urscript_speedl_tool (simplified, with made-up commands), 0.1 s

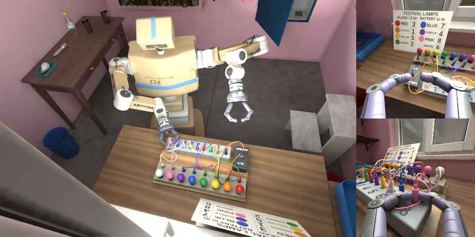R -136 986 570, 31 0 -95, -95 2 -31, 6, tips 0 -12 129, 0 10 130. L 200 808 566, 2 54 -84, -100 0 -2, 17, tips 0 17 130, 0 -16 130. Base. Camera 1048, -8 80 60, 99 10 0

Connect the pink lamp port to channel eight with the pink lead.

right: speedl(in_tool([0.000, 0.000, 0.000, 0.00, 0.00, 0.00]), a=5)
right: rq_move(216)
right: set_thumb([0.000, -0.018, 0.002])
right: set_index([0.000, 0.033, 0.006])
left: speedl(in_tool([0.000, 0.000, 0.000, 0.00, 0.00, 0.00]), a=5)
left: rq_move(221)
left: set_thumb([0.000, 0.000, 0.000])
left: set_index([0.000, 0.000, 0.000])
set_base([0.000, 0.000, 0.00])
